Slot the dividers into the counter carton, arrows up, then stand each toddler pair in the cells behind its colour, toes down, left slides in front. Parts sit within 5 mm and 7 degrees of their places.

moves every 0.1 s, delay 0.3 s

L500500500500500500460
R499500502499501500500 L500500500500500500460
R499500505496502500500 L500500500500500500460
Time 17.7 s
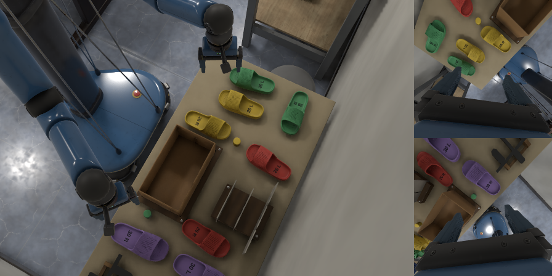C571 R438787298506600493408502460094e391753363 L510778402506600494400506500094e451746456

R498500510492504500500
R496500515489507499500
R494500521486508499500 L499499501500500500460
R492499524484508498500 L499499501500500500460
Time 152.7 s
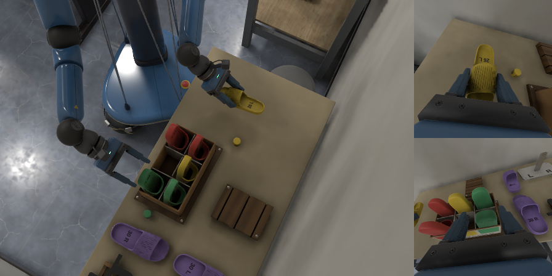C571 R451793325577552464454506411069e391769424 L526822397571558460454494411056e490779500

R507450503507488492500 L489482482484511500500
R507451503507487493500 L488481482485512500500
R507451504506488493500 L488480483485511501500
R507451504506488492500 L488480483486512502500
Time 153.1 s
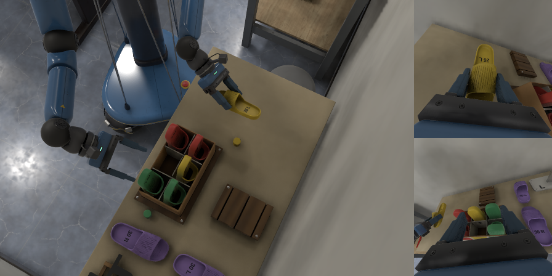C571 R454772326586546479468517407076e392764415 L522814390565545438442476422056e491778505

R506451503506488492500 L487480482486513502500
R506452502506489492500 L487479481486512502500
R505456503506490493500 L486479481487513502500
R503467503505492495500 L485478481488514502500
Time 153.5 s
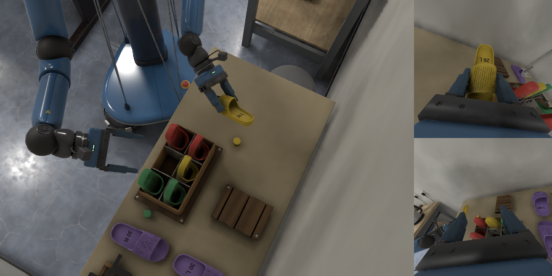C571 R457750327593537500488529405076e392754403 L517806382551530420430460441056e490777508

R502479502503494497500 L485478481488514502500
R501489501501497498500 L485477482489515503500
L485478482490515503500
L484477482489515502500
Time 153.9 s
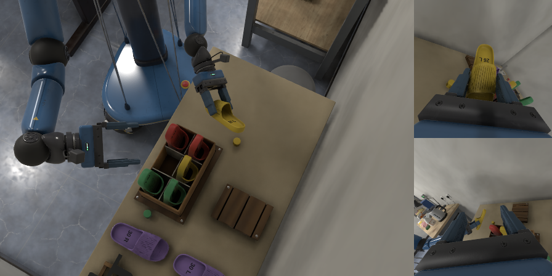C571 R459732328595528517506537407076e393743393 L510797373533514407423448465056e489778507

L484478482490516501500
L485478483491516501500
L485478483491516501500
L484479484491517501500
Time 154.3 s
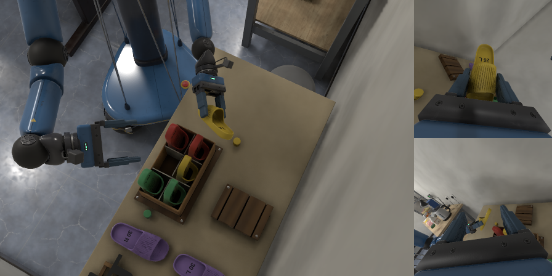C571 R459729329595526520509538408076e394741392 L504787365511499401420441492056e488778502

L484479485491517500500
L485479485491517500500
L486479486492517500500
L486480486492516500500
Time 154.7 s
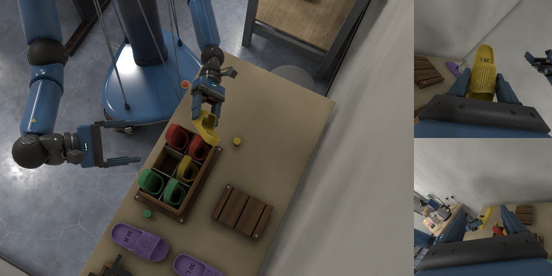C571 R459729329595526519509538408076e394741392 L497777357486485402422441520056e488780493

L486481487492516499500
L487482488492517499500
L487482488492517500500
L487482488493517500500
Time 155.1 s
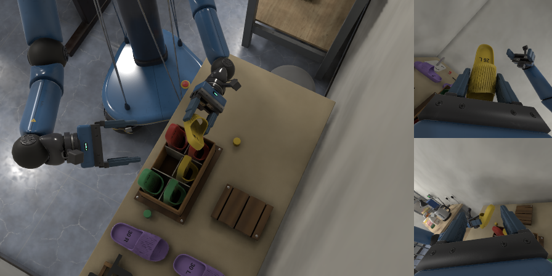C571 R459729329595526519509538408076e394741392 L490769351462473411431445546056e491779480

L487482489493517500500
L488482490493517501500
L488482490494517501500
L488483490494517502500
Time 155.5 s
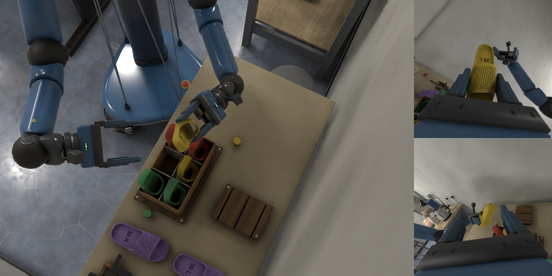C571 R459729329595526519509538408076e394741392 L485761345441464428445452569056e496776464

L488484489495517502500
L489483490496517503500
L491484491497516504500
L493488494498512503500
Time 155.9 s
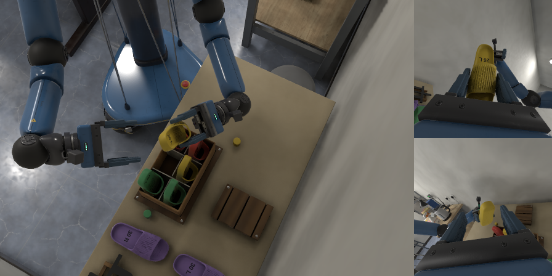C571 R459729329595526519509538408076e394741392 L479753341426456449466459585056e501769447

L495492497499507502500
L498496499500503501500
hold
hold
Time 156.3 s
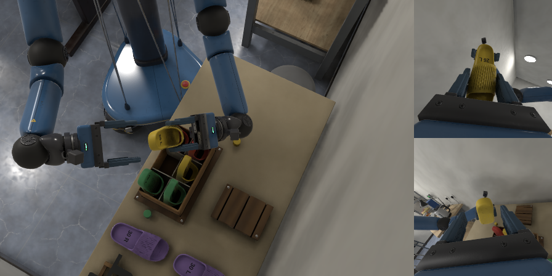C571 R459729328595526519509538408076e394741392 L475747337419450469489462592056e504758430

hold
hold
hold
hold
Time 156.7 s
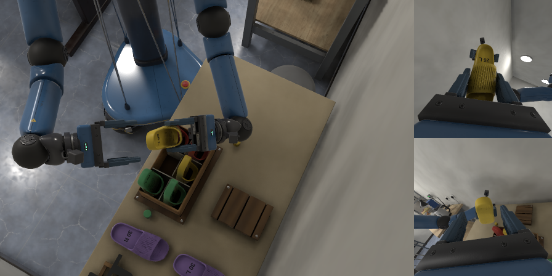C571 R459729329595526519509538408076e394741392 L475746337419449472492462592056e504756428

R507501501 L500499501
R515504503
R523506504501500500500
R527507505501499500486
R524506504
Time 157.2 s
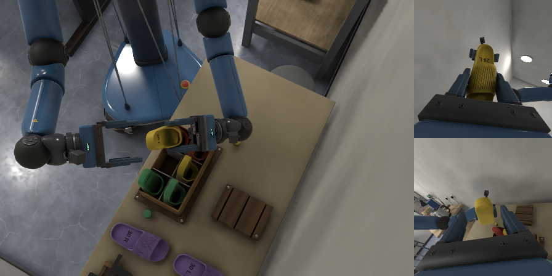C571 R461730329595526519509538408076e394741392 L475746337419449472491462592056e504756429

R517504503501500500500
R508502502
hold
hold
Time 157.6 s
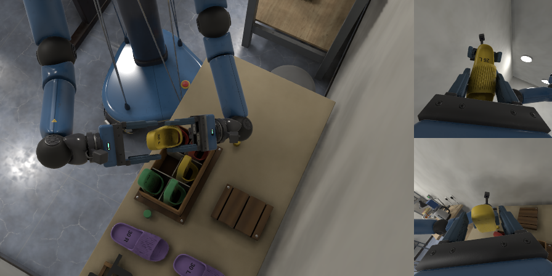C571 R472733330594526521510539408063e399742393 L475746337419449472491462592056e504756429

R499500500499500499483
R500500500
R500500501500500500500
hold
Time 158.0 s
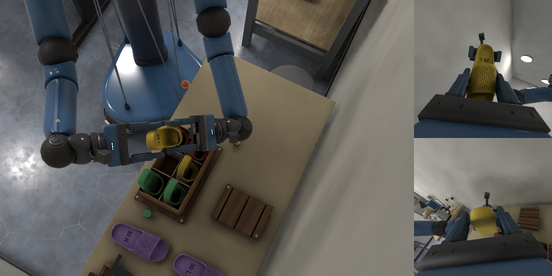C571 R473733331595525521509539409055e400742393 L475746337419449472491462592056e504756429

L499499500500500500521
hold
hold
L500499500
hold
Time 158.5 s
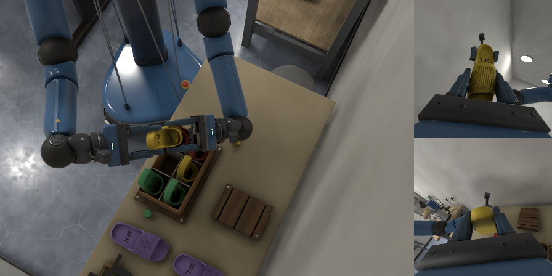C571 R473733331595525520510539408047e400742393 L475746337419449472491462592055e504756429

hold
R498500500 L502501501
R495501500499501501500 L505503503
R492507501498504503500 L510506504
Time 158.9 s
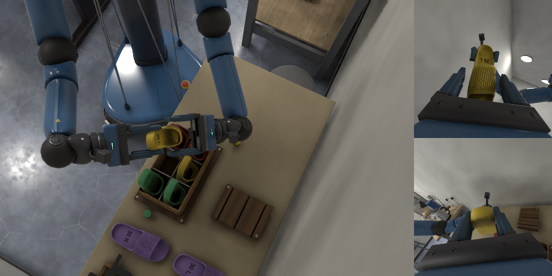C571 R473733331595525521510539408048e400742393 L475746336419449472491462592076e504756428

R491515503496507505500 L516510506
R494523506495509506500 L517510506500500500508
R497528508494511507500 L513507505
R499531509493512508500 L507503503
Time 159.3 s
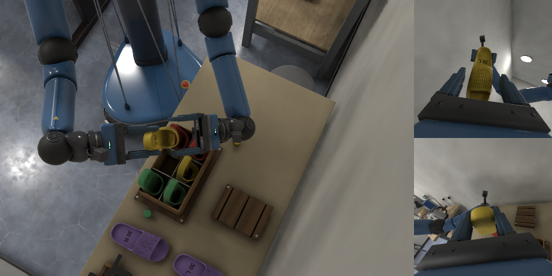C571 R470736331595528516505537407048e399744395 L478748338419449472491462592076e505756429

R498532509493512508500 L503501501
R498532509493512508500
R498532509493512508500
R498532508493512508500
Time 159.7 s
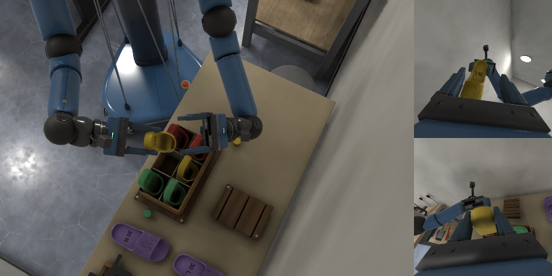C571 R469748334592540497485527405048e398756406 L483751339419449471491462592076e508755428

R498532508493512508500
R498532508494511507500
R498534506496508506500
R498530504497505504500
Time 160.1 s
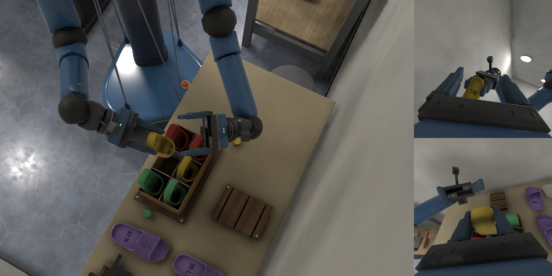C571 R468763338584549476465514407048e397766420 L483751339419449472491462592084e508755428

R499523502
R499514500
R499505500
hold
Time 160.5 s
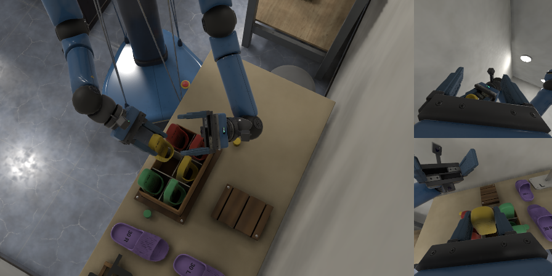C571 R467777340577553464454505411048e396772431 L483751339419449472491462592084e508755428

hold
hold
hold
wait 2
R501502500
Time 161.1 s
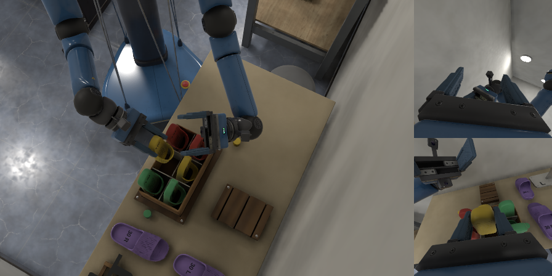C571 R467779340577553464454505411048e396773433 L483751339419449471491462592084e508755428

R501505500
R501511500500500499500
R501518501
R500525501
R500528500
R500530500
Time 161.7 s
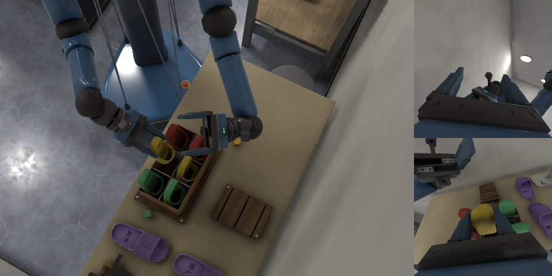C571 R467782340577553464454505411048e396773433 L483751339419449472491462592084e508755428

R500531501
R499530501
R499527501500501500500
R499520500
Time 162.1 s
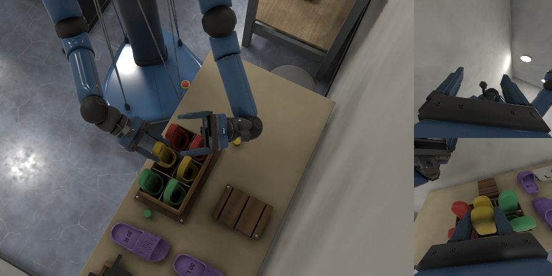C571 R467794340577553464455506411048e395774435 L483751339419449471491462592084e508755428

R500512500500500500514
R500505500
hold
hold
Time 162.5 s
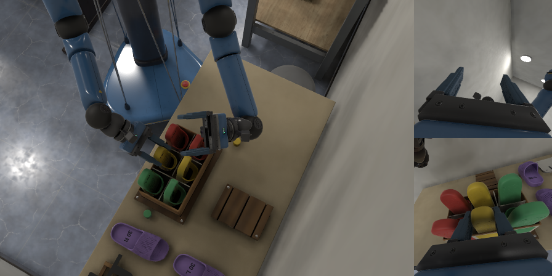C571 R467806340577553463454506412048e394774437 L483751339419449471491462592084e508755428

hold
hold
hold
hold
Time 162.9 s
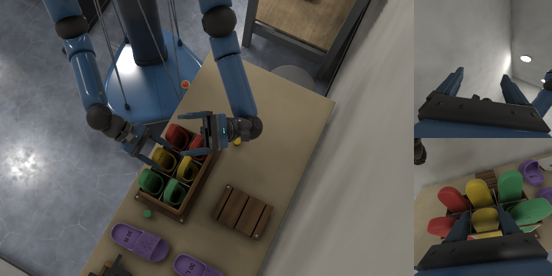C571 R467807340577552464454506411062e394774437 L483751339419449471491462592084e508755428

R500500500500500500507
hold
hold
hold
